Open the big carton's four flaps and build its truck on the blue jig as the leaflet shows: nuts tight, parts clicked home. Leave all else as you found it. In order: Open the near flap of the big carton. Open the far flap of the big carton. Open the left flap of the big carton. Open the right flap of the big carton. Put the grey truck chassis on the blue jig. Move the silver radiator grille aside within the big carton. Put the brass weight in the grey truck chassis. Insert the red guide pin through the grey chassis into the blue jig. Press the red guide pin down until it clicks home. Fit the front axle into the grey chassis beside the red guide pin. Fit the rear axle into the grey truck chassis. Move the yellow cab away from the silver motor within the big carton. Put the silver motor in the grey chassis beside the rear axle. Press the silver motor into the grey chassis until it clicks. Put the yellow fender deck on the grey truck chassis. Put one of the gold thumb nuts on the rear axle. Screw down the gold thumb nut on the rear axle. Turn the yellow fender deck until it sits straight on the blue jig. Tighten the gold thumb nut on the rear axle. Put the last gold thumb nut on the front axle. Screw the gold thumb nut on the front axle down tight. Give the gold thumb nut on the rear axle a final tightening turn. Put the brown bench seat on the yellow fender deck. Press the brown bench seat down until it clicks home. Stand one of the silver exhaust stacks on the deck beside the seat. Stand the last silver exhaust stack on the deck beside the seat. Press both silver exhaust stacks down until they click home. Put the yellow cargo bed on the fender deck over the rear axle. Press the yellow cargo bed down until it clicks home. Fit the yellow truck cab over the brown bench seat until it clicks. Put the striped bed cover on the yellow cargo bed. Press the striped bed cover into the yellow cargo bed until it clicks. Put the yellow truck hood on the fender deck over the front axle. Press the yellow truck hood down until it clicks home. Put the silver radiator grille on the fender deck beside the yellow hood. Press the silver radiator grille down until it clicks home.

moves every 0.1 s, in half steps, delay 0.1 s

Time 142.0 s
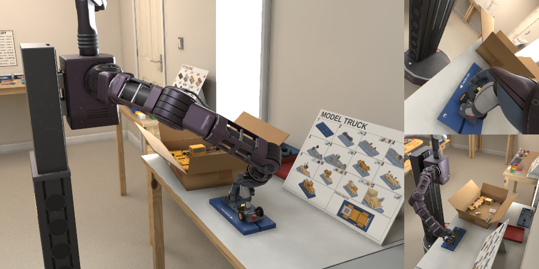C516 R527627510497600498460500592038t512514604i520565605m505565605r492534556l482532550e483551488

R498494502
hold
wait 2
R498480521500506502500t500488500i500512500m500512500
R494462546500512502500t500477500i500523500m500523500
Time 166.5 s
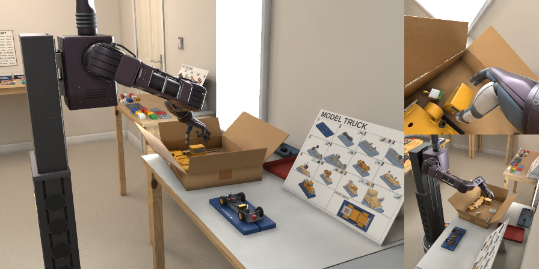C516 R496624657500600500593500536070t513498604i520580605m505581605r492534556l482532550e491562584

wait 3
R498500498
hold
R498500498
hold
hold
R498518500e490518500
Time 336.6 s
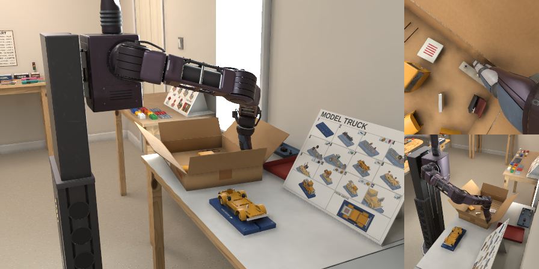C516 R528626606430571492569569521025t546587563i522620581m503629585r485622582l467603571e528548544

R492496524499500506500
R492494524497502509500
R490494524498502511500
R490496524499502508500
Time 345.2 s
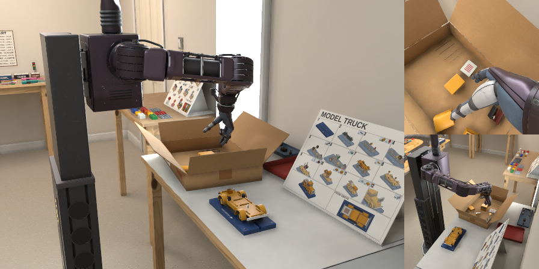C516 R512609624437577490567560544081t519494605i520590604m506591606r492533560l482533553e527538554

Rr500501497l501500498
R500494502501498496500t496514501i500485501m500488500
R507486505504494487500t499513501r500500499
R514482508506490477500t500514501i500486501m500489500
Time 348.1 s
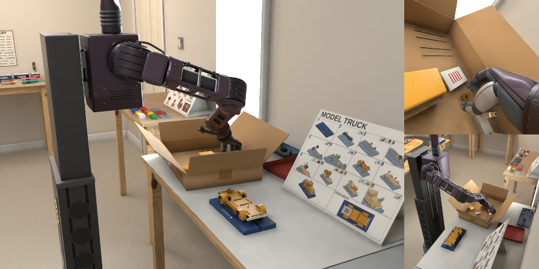C516 R528635630500600500568500574030t513518605i520560605m506561606r492534555l482533550e522555555

R498512500
hold
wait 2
Rt500505500i500494500m500494500
hold
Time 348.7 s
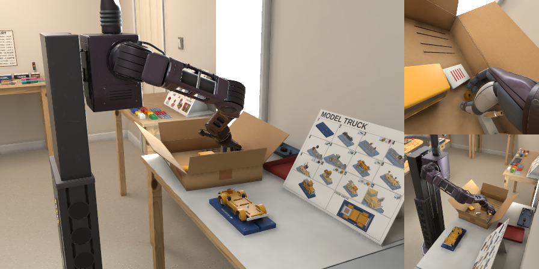C516 R528637630501600500567500574030t513518605i520560605m506561606r492534555l482533550e521557556

Rt500505500i500494500m500494500
Rt500505500i500494500m500494500
Ri500494500m500494500
Rt500504500i500494500m500494500
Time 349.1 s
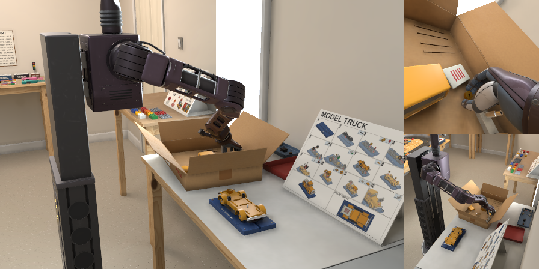C516 R528637630501600500568500574018t513523605i520553606m506554606r492534555l482533550e521557556

Rt500505500i500493500m500493499
Rt500502499i499498499m500498499
Rt500507498i499497498m499497498l500500499
Rt501512496i498496498m499495497r500500498l500500498
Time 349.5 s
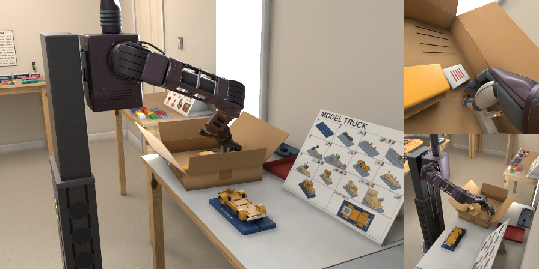C516 R528637630501600500568500574012t513525605i521548606m506549606r492534555l482533550e521557556

Rt501514496i499495498
Ri499494498m500494497r500500497l501500498
Rl501500498
Rr500500498
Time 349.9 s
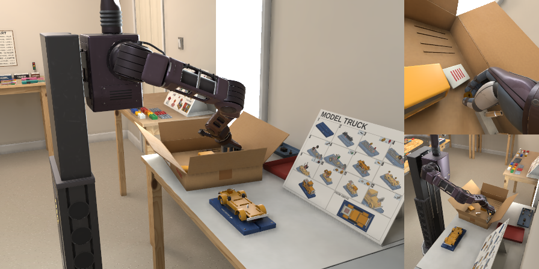C516 R528637630501600500568500574010t513527604i520549605m505549606r492534553l482533548e521557556

Rr500500498l500500498
R498494500
R498466500r500500498l500500498
R499436496498500500500e521450492
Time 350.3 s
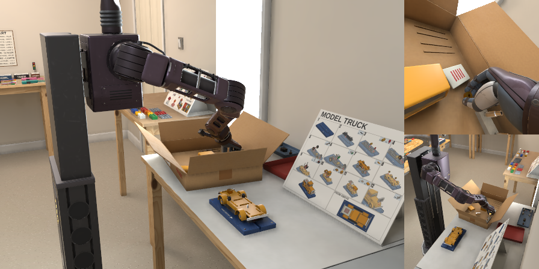C516 R528637630500600500568500574010t513527604i521548605m505549605r492533551l482533546e522557555

R499416482494492501500r500500498l500501498e529428483
R497414462491482504500e533416466
R496424434483470507500
R497436411477458508500
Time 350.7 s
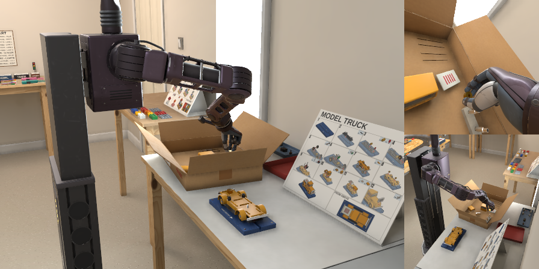C516 R528622626500600497563503577010t513527604i521548605m505549605r492533549l482534544e527544551

R495444401475454508500i498494498m500494498r500501499l500501499
R494446399473454511500
R494448399473452511500e502434429
R495450401473452511500e498462419
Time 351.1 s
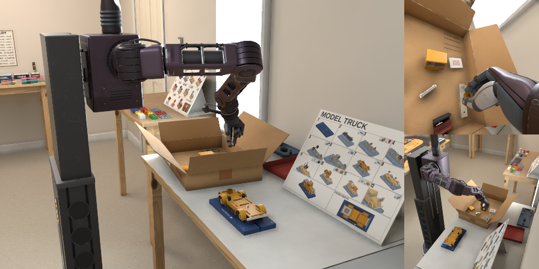C516 R527610606498598480536520591010t513527604i520549605m505549606r492534548l482535543e531525538

R494456397477448510500t500512496r499501500e493482406
R496464395482444511500e488486411
R496480397490440512500
R497492403496440513500
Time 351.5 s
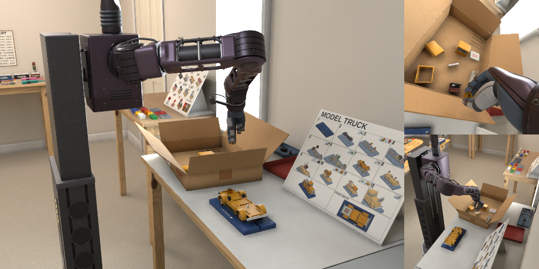C516 R527601584502594465500535594010t513527604i520549606m505549606r491535547l482535543e530519519

R502502408500438512500r500501499
R502510410504438513500
R503518412509438515500
R503522414511440514500
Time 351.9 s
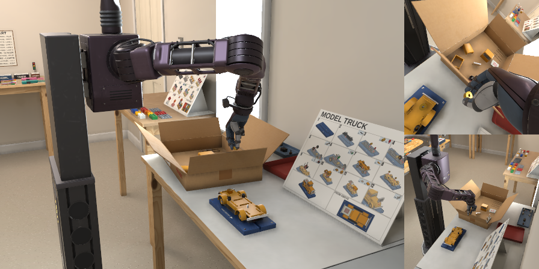C516 R527601564509594468458533584010t513527604i520549606m505550606r491536547l482535543e525522502

R505522416511440514500e476524454
R506520418511440514500e477516459
R506520418513440514500e480514467
R504522418511440514500
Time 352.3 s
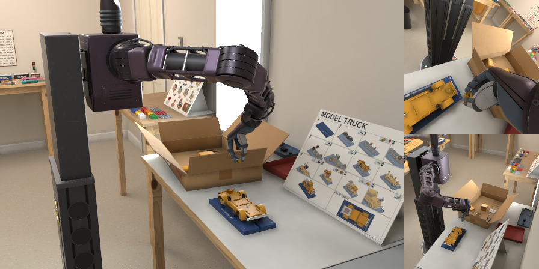C516 R529605547510598481423520560010t513527604i520549606m505550606r491536547l482535543e520527491

R505522416510440512500
R506522418510440512500e489510486
R506524420510440512500e495504493
R505524426508440513500e503504504
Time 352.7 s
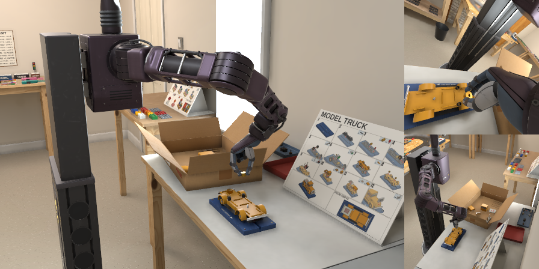C516 R530610530506600494403508523010t513527604i520549606m505550606r491536547l482535543e516530486

R505528448506438509500e513502518
R503534471503438506500e519502529
R502534489500440502500e522506535
R500534498498448500500
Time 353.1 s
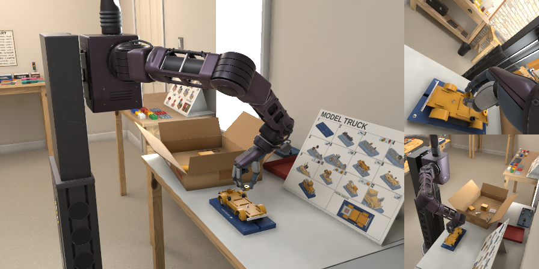C516 R531616518500600501402500480010t513527604i520549606m505550606r491536547l482535543e518531489

R498536500498462498500
R498534500500478498500t499511497
R498522500500490498500
R498508502
